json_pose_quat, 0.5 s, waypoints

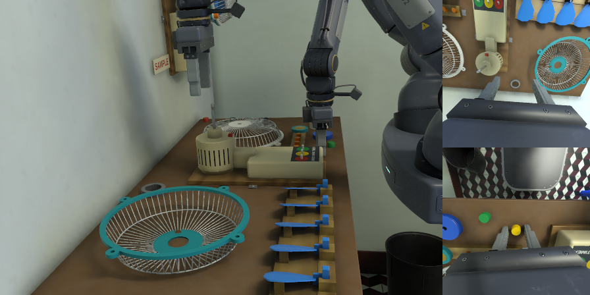R 322 -125 16, 0 0 -100, -10 99 0, 34. L 561 129 242, 0 0 -100, 0 100 0, 70. Base. Camera 311 1009 407, 23 -92 -31, -97 -21 -8
{"right": {"position": [0.322, -0.125, 0.016], "rotation": [0.001, -0.052, 0.999, 0.000], "gripper": 0.034}, "left": {"position": [0.561, 0.129, 0.242], "rotation": [0.001, 0.001, 1.000, -0.001], "gripper": 0.070}, "base": [0.000, 0.000, 0.000]}

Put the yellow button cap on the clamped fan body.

{"right": {"position": [0.322, -0.126, 0.016], "rotation": [0.002, -0.053, 0.999, 0.001], "gripper": 0.014}}
